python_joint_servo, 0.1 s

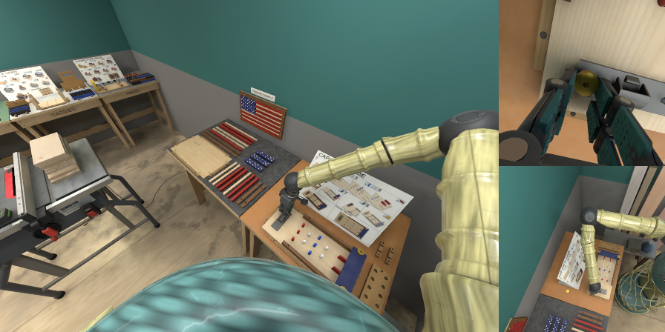R joints 102 29 42 115 -99 -48 -150, 600 -105 896, 0 0 -100, -81 58 0, 25. Torso joints 836. Base. Camera 130 12 1686, 69 11 -72, 16 -99 0
arm.servo_j([1.781, 0.504, 0.735, 2.006, -1.722, -0.830, -2.613])
arm.gripper.move(0.025)
torso.move(0.836)
base.move(0.000, 0.000, 0.000)

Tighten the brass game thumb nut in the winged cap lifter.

arm.servo_j([1.768, 0.530, 0.760, 2.001, -1.724, -0.853, -2.256])
arm.gripper.move(0.000)
torso.move(0.835)
